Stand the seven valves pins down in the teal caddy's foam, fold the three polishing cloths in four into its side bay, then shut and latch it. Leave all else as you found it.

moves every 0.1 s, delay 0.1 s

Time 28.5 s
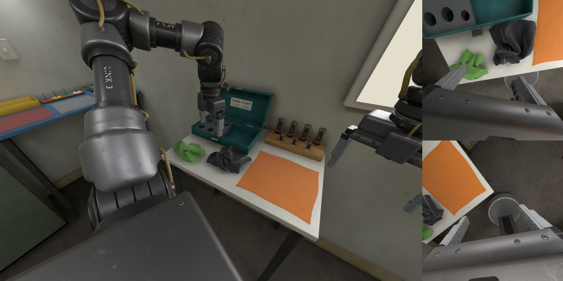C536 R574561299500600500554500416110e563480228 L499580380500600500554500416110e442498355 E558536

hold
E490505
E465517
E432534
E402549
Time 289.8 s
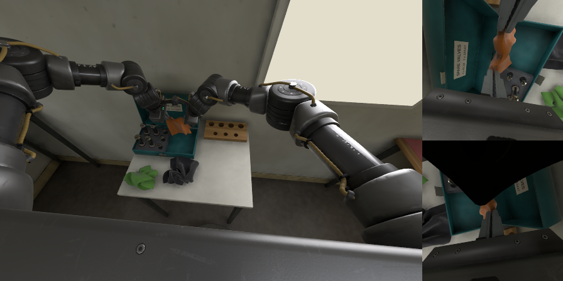C555 R467641380457583537507462592002e548566324 L445641382507593537492537408003e395546328 E505555

hold
hold
R501501499 L500501500
R500507499e501508500 L500507500e500507500
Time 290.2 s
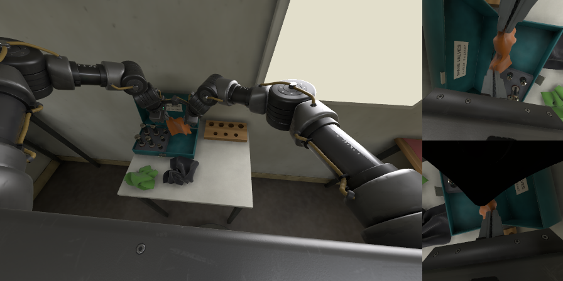C555 R467641380457583537507462592002e548566324 L445641382507593537492537408003e395546328 E505555

R500516500e500517500 L500516500e500516500
R500524500e500524500 L500524500e500523500
R500525501e500524500 L500525500e500525500
R500523500e500523500 L500523500e499524500
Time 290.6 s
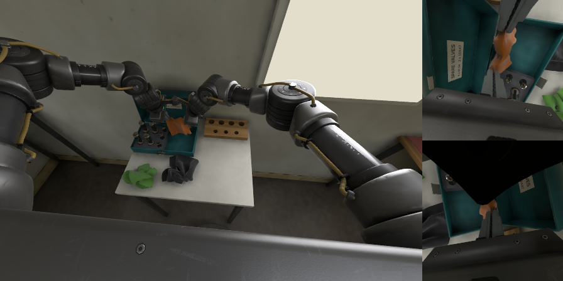C555 R467641380458583537507462592002e548565324 L445641382506593537492537408003e395545328 E505555

R500516500e501518500 L500517500e499519500
hold
hold
hold
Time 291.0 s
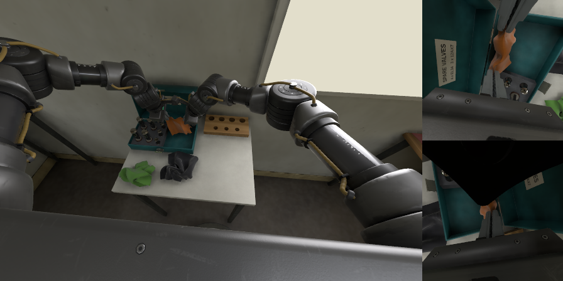C555 R467640380457583537507462592002e548566324 L445641382507593537492537408003e395546327 E505555

hold
hold
R500501500
hold
hold
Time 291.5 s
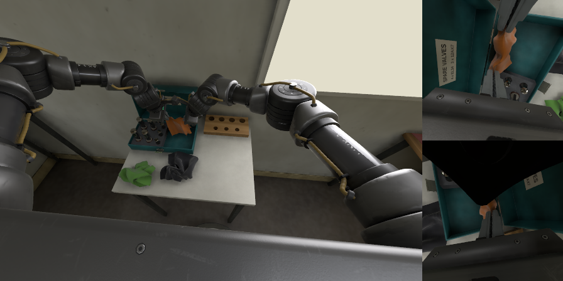C555 R467641380457583537507462592002e548566324 L445641382507593537492537408003e395546328 E505555

hold
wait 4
R501500504501500500500 L501500504502499500500
R501500509503500500500 L501501509503499500500
R501501514504500500500 L501501514504500500500
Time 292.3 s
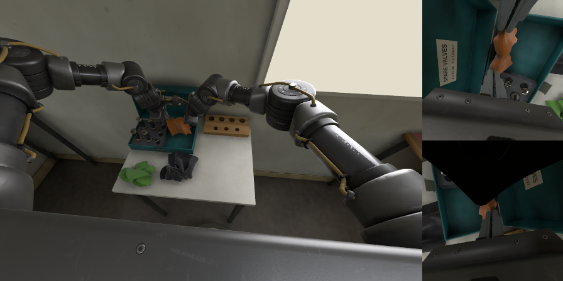C555 R468641381458582538507462592002e548567324 L445641383506592538493538408003e395546328 E505555

R501502517505500500500 L501501517504500499500
R502502518505500499500 L502501518505500499500
R502502516505500499500 L501502516505500499500
R502502513504500500500 L501502513505500500500
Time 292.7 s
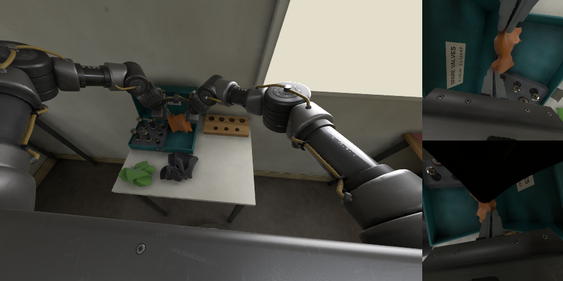C555 R468641388458580543507456590002e546568323 L445642390507590543493543410003e396548328 E505555

R501502509503500500500 L501502509
R500503504 L501503505
R500504501 L501504501
R500506498 L500505498
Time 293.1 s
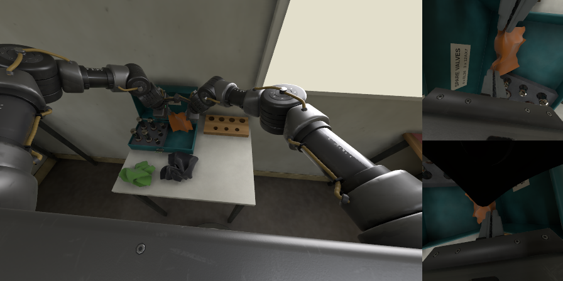C555 R468643391458579545507453588002e544569323 L445643393507589546493546412003e397550329 E505555

R500506498499500500500 L500506497
R500506497 L500507497499500500500
R500506497499500500500 L500506497
R500506495499500500500 L500506495498500500500
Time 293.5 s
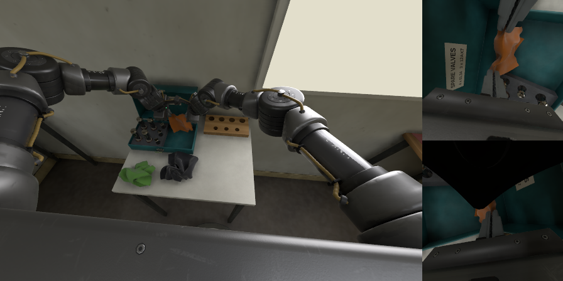C555 R468645390458579544507454589002e543570322 L445645392507589545493546411003e398551329 E505555

R500507492498500500500 L500506492497500500500
R500507488496500501500 L500507488496500500500
R499507486495500501500 L499507486496500500500
R499507485495500500500 L498507485496500500500
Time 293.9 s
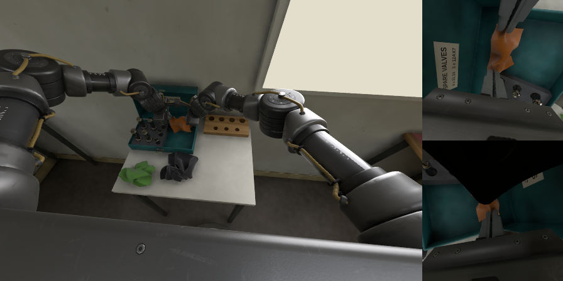C555 R468648387458581541508458590002e544572322 L445648389507591542492542410003e398553329 E505555

R498507485495500500500 L498508485495500500500e500499500
R498508485496500500500 L498508485495500501500
R499509486496499501500 L499508486495500501500
R500509487496500501500 L500508487496499501500
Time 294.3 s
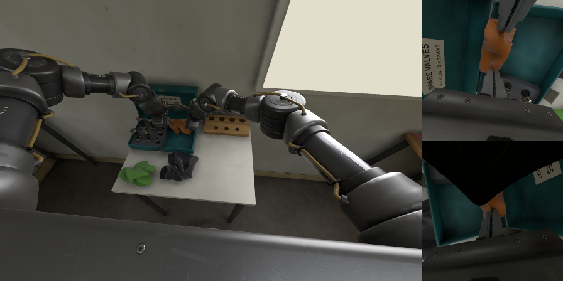C555 R467650381458583536508463593002e545573322 L445650383506593536492536407003e397552329 E505555

R500509487495500500500 L500509487496500500500
R499509487496500500500e498501500 L499510487496500500500
R498509487496500500500 L498510487496500500500
R499510488496500500500 L499510488496500500500
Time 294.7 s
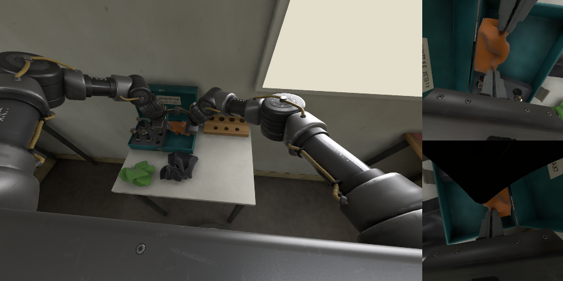C555 R467654376457585532508469595002e546575322 L444654378506595531492531405003e397554329 E505555

R499510488496500500500 L499510489497500500500
R500510489497500501500 L499510489497500500500
R499510489497499501500 L499510489497499501500
R499511489497499500500 L499510489497499501500
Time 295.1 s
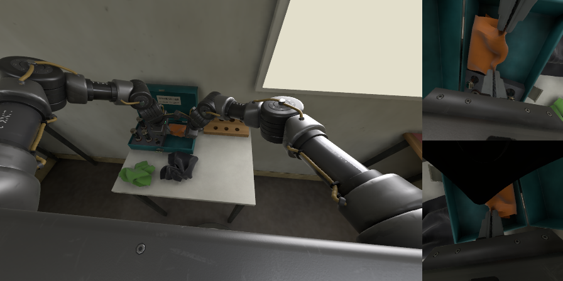C555 R467658372457586528508473596002e546577321 L444658373506596526492527404003e397556328 E505555

R499510490497500500500 L500511490497500500500
R499510490497500500500 L499511490497500500500
R499510491 L499510491497500500500
R499510491498500500500 L499509491
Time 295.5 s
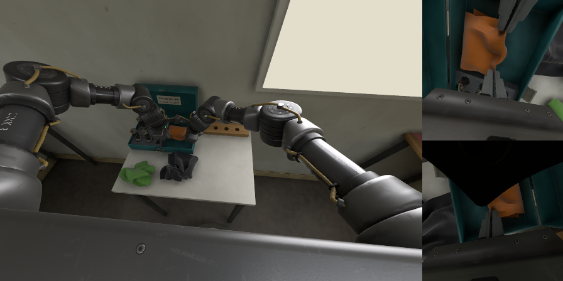C555 R466662368457587524508477597002e546579320 L444662369505597523492523403003e397558328 E505555

R500509492498500500500 L500509492498500500500
R500508492497500501500 L500509492498500500500
R500508493 L500508493498500500500
R500508493498500500500 L499507493498500500500
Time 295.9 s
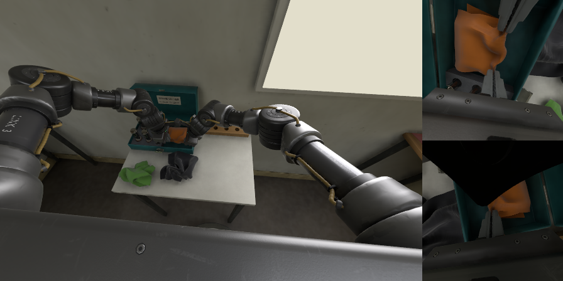C555 R466666365456587522508480598002e546582319 L444666366505598520492520402003e397561328 E505555

R500507494498500500500 L499507494498500500500
R499505495498500500500 L499506495498500500500
R499505496 L500505496
R500503497499500500500
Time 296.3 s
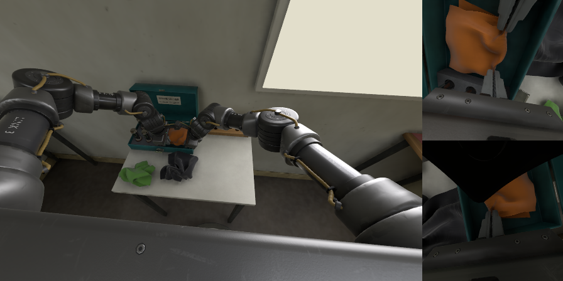C555 R466668363456588520508482598003e546584319 L443669364505598518492518402003e397563328 E505555

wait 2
R500502500
hold
R500502500499500500510 L499501499499500501510
R500501500499500500506 L499501499499500501505
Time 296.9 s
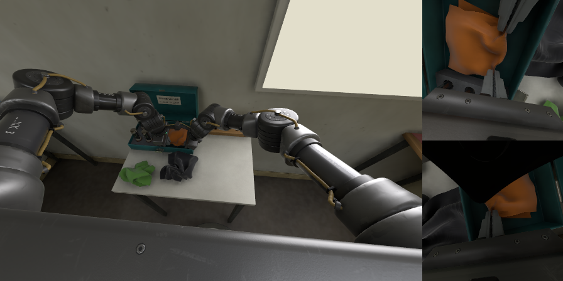C555 R466668362456587520508482598003e545584319 L443669364505598517492518402003e397563328 E505555

R500501500499500499511 L500501500499500500510
R500501499498500499500 L500501500498500500500
R500501499498500500500 L499500499
R500499499497500500500 L499498499497500501500
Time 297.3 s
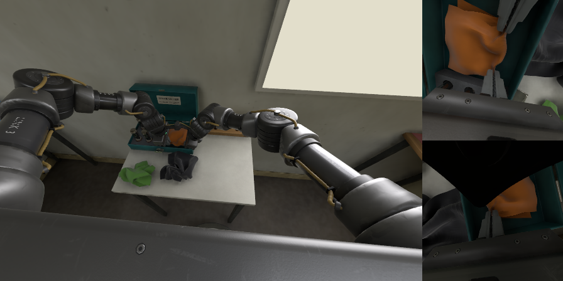C555 R466668362456588519508483598003e545584319 L443669364505599516492516402005e397563328 E505555

R500496498497500500500 L500495499497500501500
R500492498496500500500 L501492499496500500500
R500491497496500501500 L500491497496499500500
R500489497495500501500 L500489497496499500500e504489503
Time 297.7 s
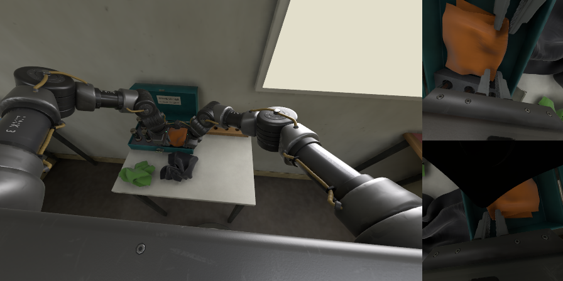C555 R466667361456589515508487599014e544583318 L443667363504599512491512401013e398561328 E505555

R500488498496500500500 L500489497496500501500e506489504
R500488499496500500500 L500488498496500501500
R500488499497500500503 L500488498497500500503
R500487500500500500500 L500486500
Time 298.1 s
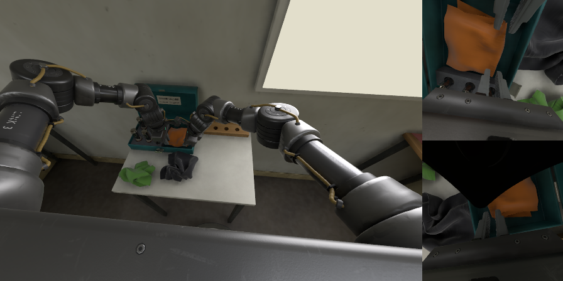C555 R466663360455589510508493599014e544580319 L443663362504600506492507401013e399558329 E505555

R500486499 L500486500501500500504
R500485499502500500500 L500485500502500500500
R500484500502500500500 L501484500503500500500
R501484501 L500484501
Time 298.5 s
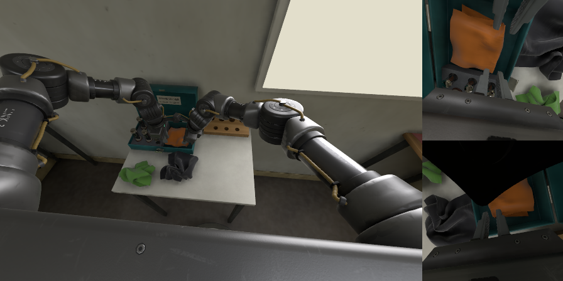C555 R466658360455589510508493599017e546577321 L443658362504600507492507401017e398554329 E505555

R500484500502500500504 L500485500502500500503
R500484500502500500500 L500485501
R500486498 L500485498
R502486496501500498500 L500486495
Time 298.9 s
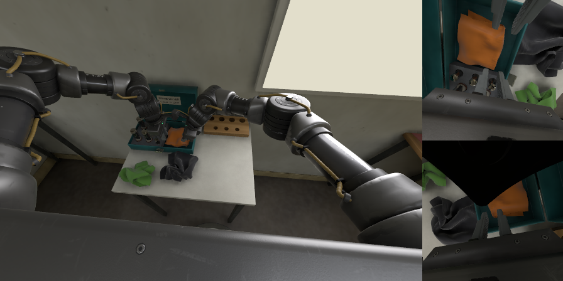C555 R466651360455589513508490599021e549574322 L443652362504599510492510401020e396550328 E505555

R503487491500500497504e504488503 L499486491500500499504
R504486487500500497500e506487504 L499486487
R506487482499500497500 L499487483
R507487479499500497500 L499487480
